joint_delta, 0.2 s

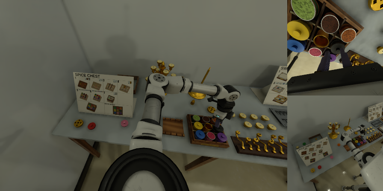R joints 4 89 99 91 79 70 51, 551 -455 104, -22 -17 -96, 61 -79 0, 30. Torso joints 686. Base. Head 0 48. Camera 248 -1 696, 67 0 -74, 0 -100 0

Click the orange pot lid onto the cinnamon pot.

R429518504553500514517500 B500500500 E501501
